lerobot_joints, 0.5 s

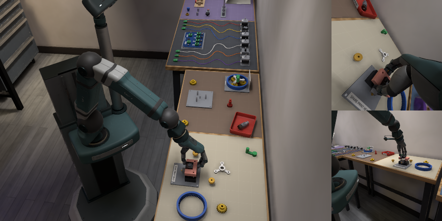R joints -34 8 114 26 -24, 476 277 68, 10 -22 -97, 60 79 -12, 41, tips 16 19 124, 24 75 125, 7 74 125. Torso joints 490. Base. Camera 1146 -165 1117, -65 33 -68, 50 87 -5
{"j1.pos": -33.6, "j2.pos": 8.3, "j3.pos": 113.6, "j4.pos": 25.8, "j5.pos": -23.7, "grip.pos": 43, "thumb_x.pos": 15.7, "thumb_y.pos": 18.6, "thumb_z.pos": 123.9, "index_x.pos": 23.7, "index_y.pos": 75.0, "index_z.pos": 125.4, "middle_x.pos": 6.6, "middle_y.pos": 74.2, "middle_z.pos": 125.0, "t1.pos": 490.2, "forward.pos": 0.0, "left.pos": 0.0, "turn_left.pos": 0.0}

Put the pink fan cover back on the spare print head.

{"j1.pos": -33.7, "j2.pos": 9.5, "j3.pos": 114.9, "j4.pos": 23.3, "j5.pos": -23.7, "grip.pos": 27, "thumb_x.pos": 16.6, "thumb_y.pos": 34.4, "thumb_z.pos": 120.9, "index_x.pos": 23.0, "index_y.pos": 66.7, "index_z.pos": 123.5, "middle_x.pos": 6.3, "middle_y.pos": 66.5, "middle_z.pos": 123.0, "t1.pos": 490.2, "forward.pos": 0.0, "left.pos": 0.0, "turn_left.pos": 0.0}
